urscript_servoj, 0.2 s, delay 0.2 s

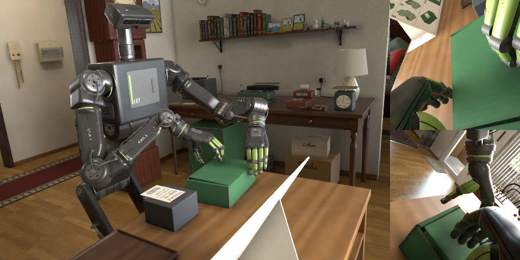R joints 22 21 -47 128 11 -77 29, 407 1 91, 21 14 -97, 82 51 26, 51, tips 15 14 124, 21 80 125, 5 79 125, -12 81 122, -28 83 109. L joints 47 21 -41 81 62 -74 -30, 544 66 64, 0 -1 -100, -42 91 -1, 94, tips 15 7 124, 21 -101 125, 4 -101 125, -13 -101 122, -28 -100 105. Torso joints 419. Base. Camera 1059 -903 490, -60 76 -25, 79 60 -7
servoj([0.3902, 0.3662, -0.8263, 2.2334, 0.1914, -1.3463, 0.4978]) # right
rq_move(120) # right
set_thumb([0.015, 0.014, 0.124]) # right
set_index([0.021, 0.080, 0.125]) # right
set_middle([0.005, 0.079, 0.125]) # right
set_ring([-0.012, 0.081, 0.122]) # right
set_little([-0.028, 0.083, 0.109]) # right
servoj([0.8225, 0.3671, -0.7156, 1.4187, 1.0908, -1.2967, -0.5210]) # left
rq_move(6) # left
set_thumb([0.015, 0.007, 0.124]) # left
set_index([0.021, -0.101, 0.125]) # left
set_middle([0.004, -0.101, 0.125]) # left
set_ring([-0.013, -0.101, 0.122]) # left
set_little([-0.028, -0.100, 0.105]) # left
set_torso([0.419])
set_base([0.000, 0.000, 0.0000])

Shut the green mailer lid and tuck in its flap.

servoj([0.3988, 0.3543, -0.8324, 2.1856, 0.2211, -1.3665, 0.4892]) # right
rq_move(118) # right
set_middle([0.003, 0.080, 0.125]) # right
servoj([0.8231, 0.3664, -0.7158, 1.4170, 1.0907, -1.2964, -0.5216]) # left
set_thumb([0.015, 0.007, 0.125]) # left
set_middle([0.004, -0.100, 0.125]) # left
set_ring([-0.012, -0.102, 0.121]) # left
set_little([-0.028, -0.101, 0.104]) # left
set_base([0.000, 0.000, 0.0002])
